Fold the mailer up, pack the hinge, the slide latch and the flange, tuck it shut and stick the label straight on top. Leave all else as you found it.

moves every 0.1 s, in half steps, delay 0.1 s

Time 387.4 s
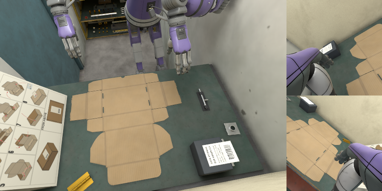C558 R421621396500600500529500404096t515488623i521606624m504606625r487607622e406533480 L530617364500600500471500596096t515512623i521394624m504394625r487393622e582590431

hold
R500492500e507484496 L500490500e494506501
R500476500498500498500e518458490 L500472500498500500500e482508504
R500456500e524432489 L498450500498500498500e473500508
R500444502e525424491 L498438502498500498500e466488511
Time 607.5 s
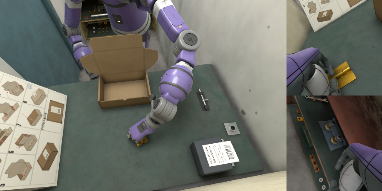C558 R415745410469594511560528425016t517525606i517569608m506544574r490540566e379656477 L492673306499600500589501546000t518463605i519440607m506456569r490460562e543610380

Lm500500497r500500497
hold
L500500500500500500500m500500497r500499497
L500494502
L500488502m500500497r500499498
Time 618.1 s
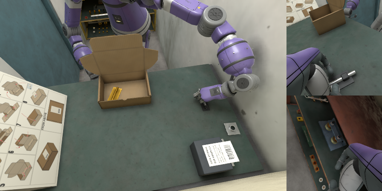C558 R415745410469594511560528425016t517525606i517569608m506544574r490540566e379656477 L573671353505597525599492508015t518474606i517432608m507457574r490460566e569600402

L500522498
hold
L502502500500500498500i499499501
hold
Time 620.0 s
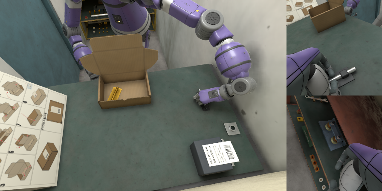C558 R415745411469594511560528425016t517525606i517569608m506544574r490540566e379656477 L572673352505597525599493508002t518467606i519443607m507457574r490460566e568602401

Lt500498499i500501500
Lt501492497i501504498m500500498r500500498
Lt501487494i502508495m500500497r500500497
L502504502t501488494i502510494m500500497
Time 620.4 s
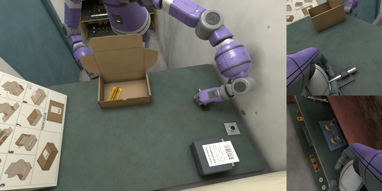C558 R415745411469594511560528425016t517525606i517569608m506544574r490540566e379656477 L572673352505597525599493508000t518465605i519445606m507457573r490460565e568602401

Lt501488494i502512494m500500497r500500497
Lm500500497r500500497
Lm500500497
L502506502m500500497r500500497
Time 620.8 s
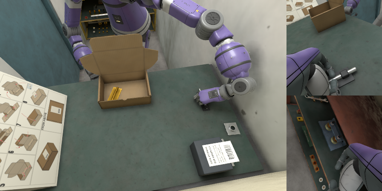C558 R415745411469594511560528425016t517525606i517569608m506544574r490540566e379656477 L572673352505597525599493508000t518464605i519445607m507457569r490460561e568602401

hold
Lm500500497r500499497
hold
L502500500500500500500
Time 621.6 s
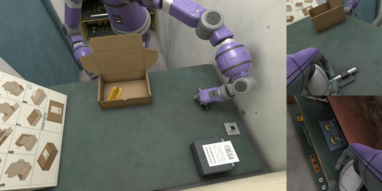C558 R415745410469594511560529425016t517525606i517569608m506544574r490540566e379656477 L573672353505597525599493508000t518464606i519446608m507456563r490458557e569600402

L464442501500502500500t500496498i501505496
L432432506t500495498i500507496
L408428509500504502500t501493497i501508495
L404434509501504504500t501491496i502509494
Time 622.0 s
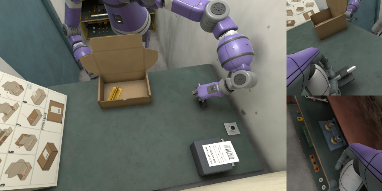C558 R415745410469594511560529425016t517525606i517569608m506544574r490540566e379656477 L564660353506597525599492506000t518465606i519446608m507455562r490457556e575591409

L397440507501506504500t501490495i502510493
L395446507501506504500t501489494i501511492
L389454508501506504500t502488494i502512491
L389462508501504504500t502486493i502514490
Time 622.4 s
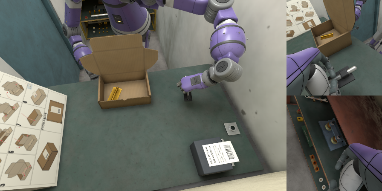C558 R415745410469594511560529425016t517525606i517569608m506544574r490540566e379656477 L543649355505597525600494502000t518465606i520446608m507455562r490457556e576588411

L385470507501504504500
L386478509501506504500
L384484509499506504500
L386488509499504504500
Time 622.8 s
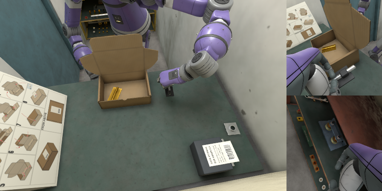C558 R415745410469594511560529425016t517525606i517569608m506544574r490540566e379656477 L520643358505597525600496498000t518464606i519446608m507455562r490457556e573592406

L383492508501504504500e470528455
L384498509501506504500
L385498507499506504500
L387502509501506504500
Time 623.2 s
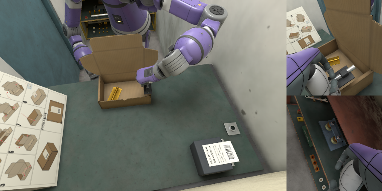C558 R415745410469594511560529425016t517525606i517569608m506544574r490540566e379656477 L496642360504597525600498494000t518464606i519446608m507455562r490457556e566598396

L392514512
L411526512500504502500
L447522509
hold
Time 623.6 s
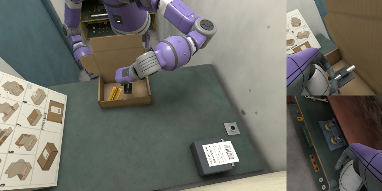C558 R415745410469594511560529425016t517525606i517569608m506544574r490540566e379656477 L476646362503597526600499491000t518464606i519446608m507455562r490457556e556606388

hold
hold
hold
L499544506
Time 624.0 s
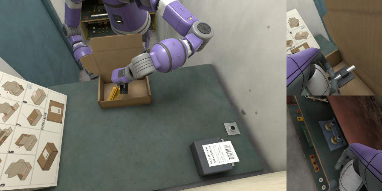C558 R415745410469594511560528425016t517525606i517569608m506544574r490540566e379656477 L475646362503597525600499491000t518464606i519446608m507455562r490457556e556606388

L498590513
L500612510
L501604504e493530507
L500580500
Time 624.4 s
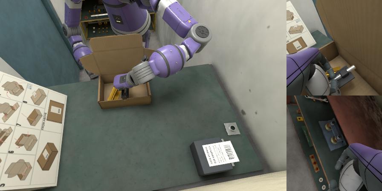C558 R415745410469594511560528425016t517525606i517569608m506544574r490540566e379656477 L475663364503597526600499491000t518464606i519446608m507455562r490457556e555612390

L500554500498500500500
L500526500
Lt501487494
hold
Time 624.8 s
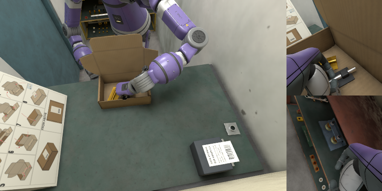C558 R415745411469594511560528425016t517525606i517569608m506544574r490540566e379656477 L475672364502597525600500491000t519464606i519446608m507455562r490457556e555614391

hold
L500500498500500500500
hold
hold
L500500500
L500500500500500500500
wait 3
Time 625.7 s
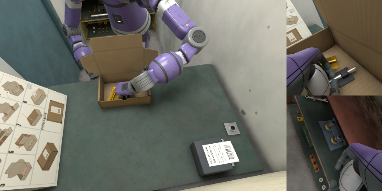C558 R415745410469594511560528425016t517525606i517569608m506544574r490540566e379656477 L475672364503597524600499492000t518464606i519446608m507455562r490457556e555614391

L500500500500500500500
hold
Lt500488495i503515489
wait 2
L500502500t500493497i502509494
L500506502t500499499i500501499
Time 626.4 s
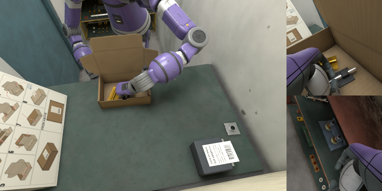C558 R415745410469594511560528425016t517525606i517569608m506544574r490540566e379656477 L475672364503597524600499492000t519464606i519445608m507455562r490457556e555614391

L500508502502502500500t500501500i499500500
Lt499502500i496499499
Lt500502501i499498500
Lt500503501i499497500
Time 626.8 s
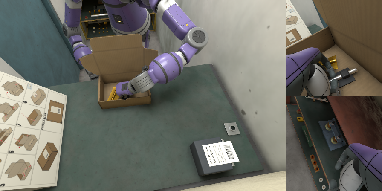C558 R415745411469594511560528425016t517525606i517569608m506544574r490540566e379656477 L474673364503597525600500491001t519466606i519445608m507455562r490457556e554614391

Lt499508501i498489500m500501504r500501503
Lt498511500i497484500m500501506r500501505
Lt497513501i497484500r500501506
Lt497511501i498489500m499500506r500501506
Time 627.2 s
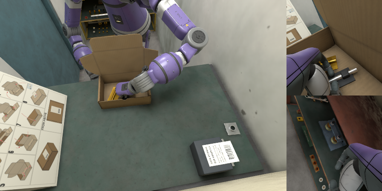C558 R415745411469594511560528425016t517525606i517569608m506544574r490540566e379656477 L474673364503597525600500491014t518473605i517433607m507456567r490458559e554614391

Lt498508501i500497500m499500505r500501505
Li500502501m500501505r500501504
L502504502i500505501
Lt499502500
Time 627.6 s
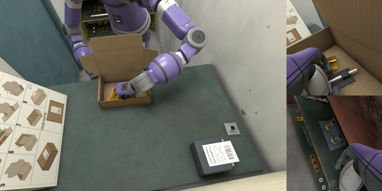C558 R415745411469594511560528425016t517525606i517569608m506544574r490540566e379656477 L474673364503597525600499491022t517480606i517428607m506457573r490459565e554614390

L504488501i500503500
L502456500t500497500
L500428498t501494500i500501500
L498418500t501493500
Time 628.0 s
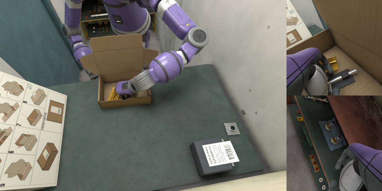C558 R415745410469594511560528425016t517525606i517569608m506544574r490540566e379656477 L475667364503597525600499491021t516480606i517432608m506457574r490460566e556612390

L500418500
L500418500
L519432492502496500500t499506500i499494500
L556458472499486496500
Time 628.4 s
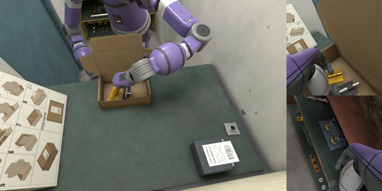C558 R415745410469594511560528425016t517525606i517569608m506544574r490540566e379656477 L475651364503597524600499491015t517474606i517432608m506457574r490460566e558606390

L587482458499478494500
L601492453498474492500
L603492453498472492500
L603494453496472493500
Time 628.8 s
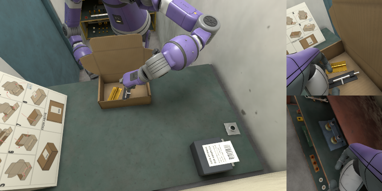C558 R415745410469594511560528425016t517525606i517569608m506544574r490540566e379656477 L492646355503597524600495507024t516481606i516426608m506457574r490460566e566600397

L601494455496472493500
L603496454496470493500
L603496454498468492500
L603498456498466492500
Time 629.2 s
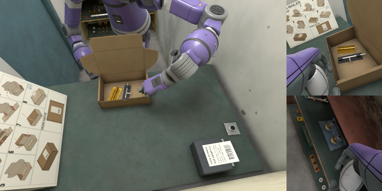C558 R415745410469594511560528425016t517525606i517569608m506544574r490540566e379656477 L513645345503597522596491528024t516481606i516426608m506457574r490460566e571594403

L602500459496464493500
L604502458494462493500
L606502458494460493500
L604504460494460493500
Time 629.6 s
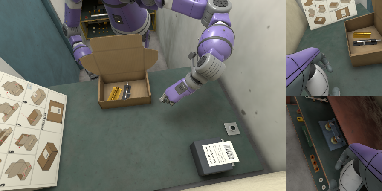C558 R415745410469594511560528425016t517525606i517569608m506544574r490540566e379656477 L534645336501598521585488552024t516481606i516426608m506457574r490460566e574591407

L607508464494456493500
L607510466494454493500
L604512469492452491500
L606514470492448489500
